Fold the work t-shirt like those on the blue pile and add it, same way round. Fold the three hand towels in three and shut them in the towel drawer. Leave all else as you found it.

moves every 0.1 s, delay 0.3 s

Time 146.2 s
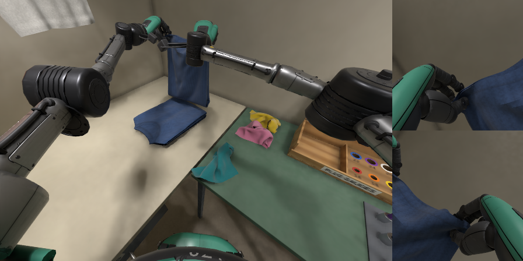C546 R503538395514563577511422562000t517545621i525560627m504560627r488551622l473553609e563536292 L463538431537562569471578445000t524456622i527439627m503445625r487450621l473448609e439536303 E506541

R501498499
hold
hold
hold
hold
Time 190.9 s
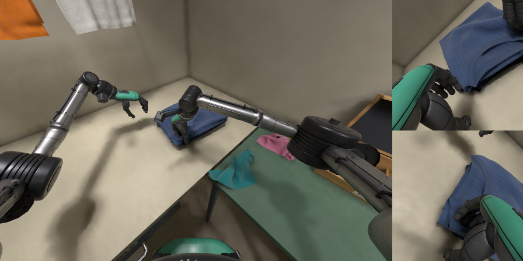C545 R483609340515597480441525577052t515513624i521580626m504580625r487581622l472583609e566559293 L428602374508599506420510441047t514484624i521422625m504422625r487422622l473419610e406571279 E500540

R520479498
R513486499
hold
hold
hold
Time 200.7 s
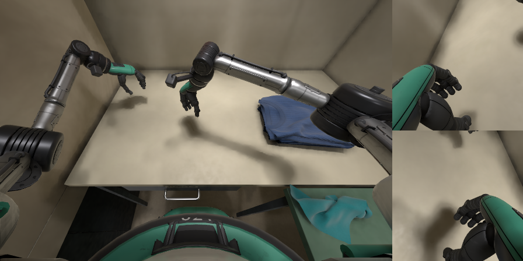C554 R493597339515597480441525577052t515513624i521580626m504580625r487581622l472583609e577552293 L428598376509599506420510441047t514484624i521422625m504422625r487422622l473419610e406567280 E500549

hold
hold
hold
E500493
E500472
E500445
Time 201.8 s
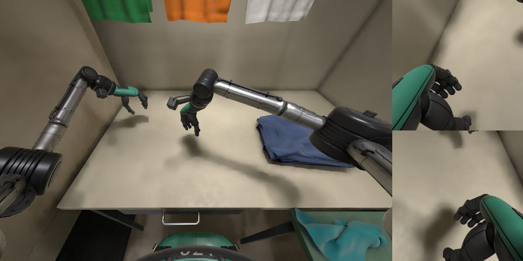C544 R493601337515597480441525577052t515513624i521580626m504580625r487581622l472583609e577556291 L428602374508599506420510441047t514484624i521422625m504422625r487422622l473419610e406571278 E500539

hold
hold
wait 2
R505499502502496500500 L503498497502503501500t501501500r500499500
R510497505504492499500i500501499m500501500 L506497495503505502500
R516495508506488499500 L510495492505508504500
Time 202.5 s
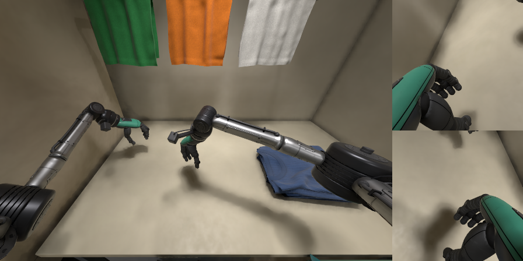C535 R493605336515597480441525577052t515513624i521580626m504580625r487581622l472583609e577560291 L428606373508599506420510441047t514484624i521422625m504422625r487422622l473419610e406575278 E500530

R519494510507485498500i500501500 L512494491507511505500
R521494510507483498500 L513493491508513505500
R521493510508483498500t500499500l500501500 L513493492507512504500i500499500m500499500l500499500
R520493511508483498500 L513493492507512504500
R520492511508483498500 L512492492507512505500t500501500r500499500
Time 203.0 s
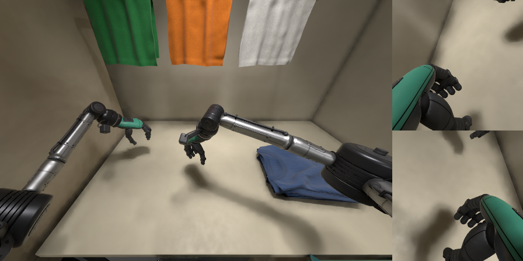C535 R499603340519598490430521569053t515513624i521581625m504581625r487581622l472583609e582559289 L431604371504599512413510451048t515485624i521422625m504422625r487421622l473419610e405577276 E500530

R519492511508483498500 L512491493507513505500
R519492510508483498500r500501500 L512492494507512505500
R518492510508483498500 L512491495508512505500
R518491510508483498500 L511491495508512505500m500499500
R517491511508483498500 L511491496507513505500
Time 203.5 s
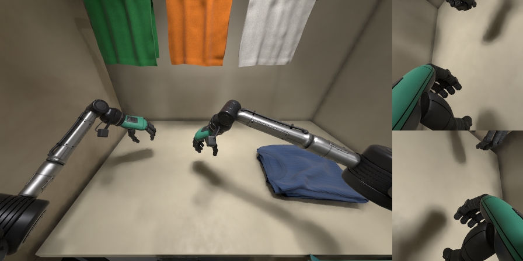C535 R509599346522597511413515547053t515513624i521581626m504581625r487581622l472584609e590557285 L437600367500597525404507473049t515485624i521421625m504421625r487421622l473419610e404579274 E500530

R516491511508483498500i500501500m500501500 L511491496507512505500t500501500i500499500r500499500l500499500
R515491510507483498500 L511490497507512504500
R514491510508483498500e508495495 L510490497508512504500
R513491510508483498500 L510490498508513505500
R512490510508483498500t500499500l500501500 L510490497507512505500
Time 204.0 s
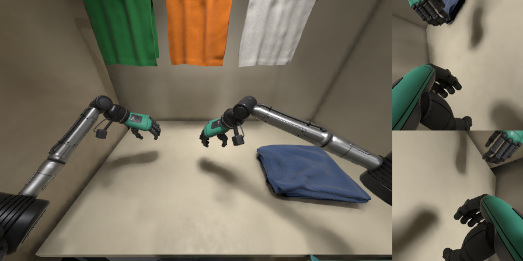C535 R518595353519593531403513520054t515513624i521581626m504581625r487582622l472584609e596556282 L443596366498593538400500495050t515486624i521421625m504420625r487420622l473418610e404578274 E500530

R510490510508483498500 L511489498507512505500
R510490510508483498500 L510489498507512505500t500501500i500499500m500499500r500499500l500499500
R508490510508483498500 L509489499508512505500
R507490510508483498500r500501500 L509489498508512505500
R505489511508483498500 L509489498507513505500
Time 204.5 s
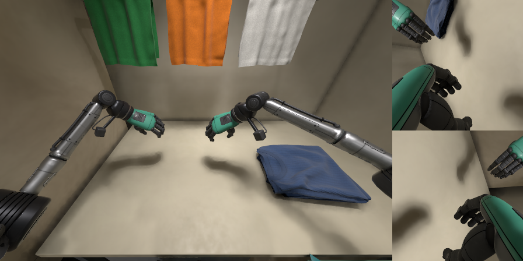C535 R524590359510587548402515492055t515512624i521582626m504582625r487582622l472584609e599555280 L449590365500587550402491516051t515486624i521420625m504420625r487420622l473418610e404577275 E500530

R504489510508484498500 L509489499508512505500
R502489510511487495500 L509489500511510506500
R500490509514491493500m500501500 L509489500514507507500
R499488508516494492500 L508488501516506508500
R500487508517495492500 L508488503517505508500t500501500i500499500m500499500r500499500l500499500
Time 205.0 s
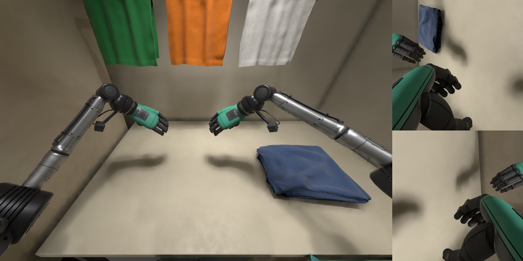C535 R527584365496579561409521466055t515512624i521582626m504582625r487583622l472585609e598555280 L454584365505579561409478535052t515487624i521420625m504420625r487419622l472417610e405575277 E500530

R500487508517495492500 L509487505517505508500
R500487508517494492500t500499500i500501500l500501500e505494497 L509487507516506508500t500501500
R500486508516494492500 L508486509516506508500
R501486509516495492500 L508486510516506507500t500501500i500499500m500499500
R500486509517495492500 L508486511517505507500
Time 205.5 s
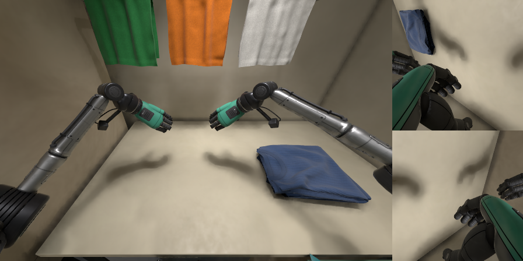C535 R527578370496560580418543463055t515512624i521582626m504582625r487583622l472585609e599553280 L458578367503560580417456536053t515487624i521419625m504419625r487418621l472416610e404575276 E500530

R500486508517494492500r500501500 L508486512517505508500r500499500l500499500
R501486508516494492500 L507486512517506508500
R501485509516495492500 L507486512516506508500
R501485510517495492500 L506486513516505508500
R500486511517495492500t500499500i500501500m500501500 L506485513517505507500t500501500i500499500
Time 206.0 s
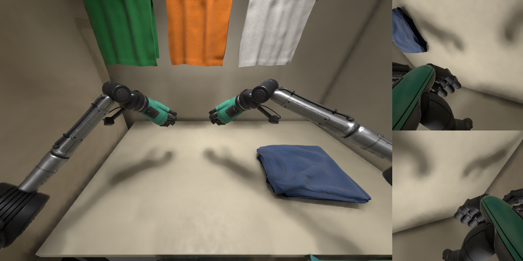C535 R526570375494535594429564472057t515511624i521583626m504583625r487583622l472586609e601552279 L462570373505535594428436528055t515488624i521418625m504418625r487418621l472415610e404574277 E500530

R501486511516495492500 L505485513517506507500
R501486512516495492500 L505485513517505508500m500499500r500499500
R500486512517498493500 L504485513517502507500
R499486513518501494500l500501500 L506486513517499506500
R498486513518503495500 L506486513518497505500
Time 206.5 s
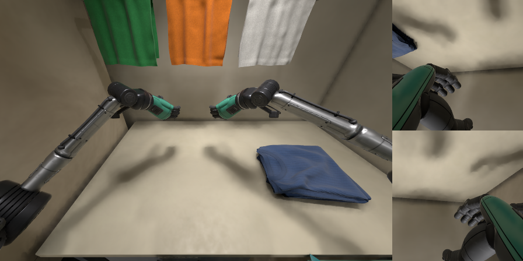C535 R527562381488508599441579487058t515510624i521583626m504583625r487584622l472586609e602551278 L466562380512508599441421513056t515489624i521417625m504418625r487417621l472415610e404574277 E500530

R498486515518504495500 L505485514518496505500t500501500l500499500
R497486515518504494500 L505486514518496505500
R496485516518503494500m500501500r500501500 L505485515518496506500
R496485516518503495500 L505484515518497506500
R496485517518504495500 L504483516518497505500i500499500m500499500r500499500
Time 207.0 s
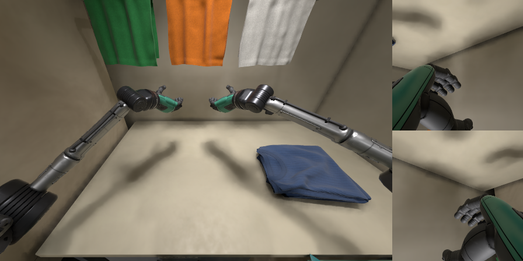C535 R526553388488478597450586513058t515510624i521583626m504583625r487584622l472587609e600554279 L468553388511478597450414487057t515489624i521417625m504417625r487416621l472414610e407575278 E500530

R495485517518504495500 L504484517518497505500
R495484518518504494500t500499500i500501500 L504484517518496505500t500501500i500499500
R495485519518503494500 L503483518518496505500
R496484518518503495500 L503484517518496505500i500499500l500499500
R497488515514503496500 L502486514515497504500
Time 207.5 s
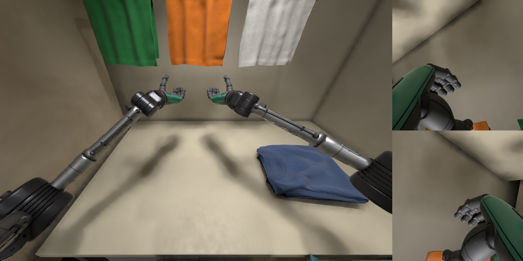C535 R524544396491450586460581543059t515510624i521583626m504584625r487585622l472587609e592560283 L471544396509450586460419457058t515490624i521417625m504416625r487416621l472414610e414577281 E500530

R497492511510502497500 L501491510510498503500
R498495505506501498500 L500495505505499502500
hold
hold
hold
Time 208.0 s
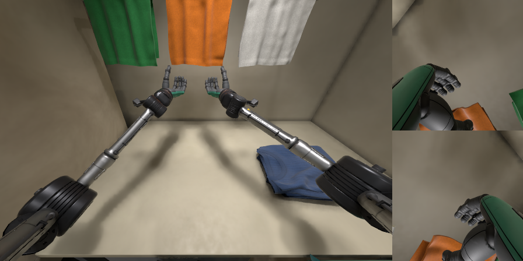C535 R522537404490429570469569565060t515509624i521584626m504584625r487585622l472587609e580567287 L472536403510429570470431434060t515491624i521416625m504416625r487416621l472413610e424580284 E500530

hold
hold
L499500500
L499500500
L499500500
hold
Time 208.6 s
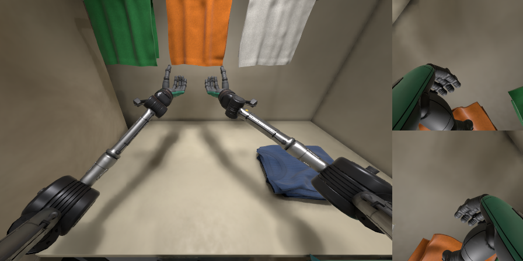C535 R522536404489428569470568567060t515509624i521584626m504584625r487585622l472587609e579568287 L472536403510428569470432433060t515491624i521416625m504416625r487416621l472413610e425580284 E500530

hold
R501497500 L501497501
R503494500 L502494503
R504490500 L504490505
R504488500 L504487507
R503487501 L504487508
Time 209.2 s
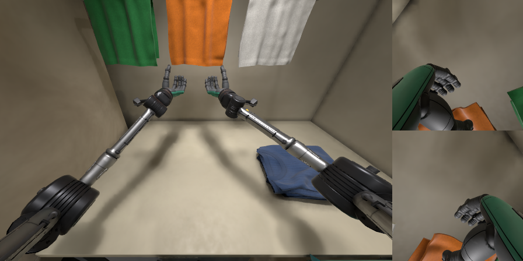C535 R522536404489428569470568567060t515509624i521584626m504584625r487585622l472587609e579568287 L472535404510428569470432433060t515491624i521416625m504416625r487416621l472413610e425580284 E500530

R501487502 L503487508
R500487505 L503487509
R499487507 L502487509
R498488510 L501488509
R498489511 L501489509
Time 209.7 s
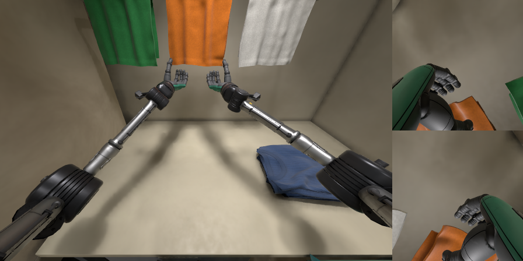C535 R523530405489428569470568567060t515509624i521584626m504584625r487585622l472587609e581564288 L474529408510428569471432433060t515491624i521416625m504416625r487416621l472413610e427574288 E500530

R498492509 L501491507
R498494506 L501494505
R500497503 L500497502
hold
R500499500
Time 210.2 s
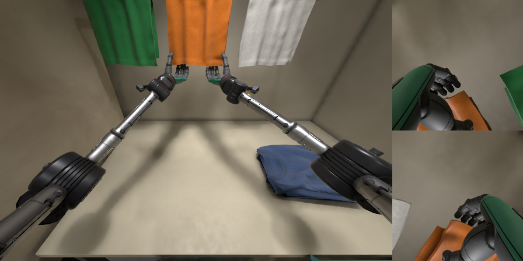C535 R522525410489428569470568567060t515509624i521584626m504584625r487585622l472587609e577559291 L474524412510428569470432433060t515491624i521416625m504416625r487416621l472413610e430568291 E500530

hold
Rt500503500i500498500m500497500r500497500l501497500 Lt500497500i500503500m500503500r501503500l501502500
Rt500504500i500496500m500496500r500496500l501496500 Lt500496500i500502500m500501500r501504500l501505500
Rt500501500i500500499m500500501 L500500500t501486499i500507500m500503500
Rt501509500i500496500m500498500 Lt500499500i500501500m501500500r500502500
Rt500502500i500498500 Lt501490499i500507500m500505500
Rt500506499i500495500m500497499 Lt500504500i500499500m500502500
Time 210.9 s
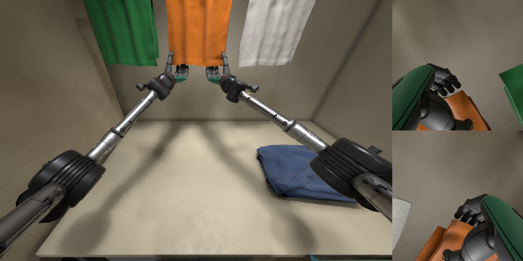C535 R522524411489428569470568567056t515511624i521582626m504582625r487582622l473584609e576558291 L474523413510428569470432433056t515489624i521417625m504418625r488418621l473415610e430567291 E500530

Rt500501500i500498500m500498500r500498500l499498500 Lt500499500i500502500m500502500r500503500l500501500
Rt500502500i500496500m500495500r500495500l499495500 Li500501500r500505500l500504500
Rt500499500i500499500m500500501 Lt500493500i500505500m500502500
Rt501510499i500495500m500498500 Lt500499500i500502500r500501500l499500500
Rt500501500i500499500m500498500 Lt500496500i500503500r500504500l500504500
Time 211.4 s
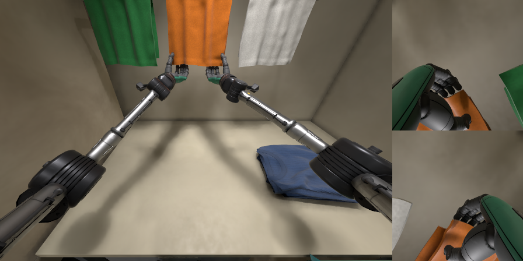C535 R522524411489428569470568567046t515518624i521578625m504579625r487580622l473582609e576558291 L474523413510428569470432433046t515483624i521422625m504421625r488420621l473418610e430567291 E500530

Rt500505500i500496500r500495500l501495500 Lt500503500i500499500m500502500r499500500l500501500
Rt499499500m500498500r500497500l501497500 Lt500499500i500503500m500502500r500502500
Rt500502500i500496500m500495500r500496500l500496500 Lt500498500i500504500m500505500r500503500l500503500
Ri500499500m500499500r500496500l500496500
Rt501511498i500495499m500497499r500496500l500496500 Lt500501500i500501500m500501500r500503500
